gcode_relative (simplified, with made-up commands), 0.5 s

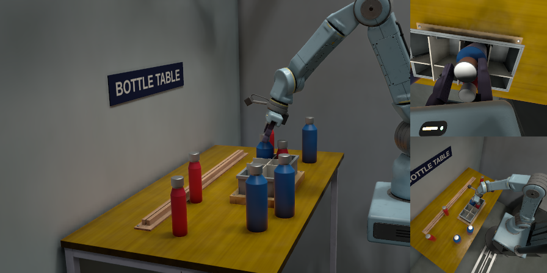R 520 36 165, 38 13 -91, 32 -95 0, 40. Base. Camera 89 1539 515, 38 -90 -22, -92 -38 -4

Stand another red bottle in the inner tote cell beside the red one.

G91 G1 X1.3 Y-2.6 Z12.2 A-0.1 B0.0 C-0.2 S39.5
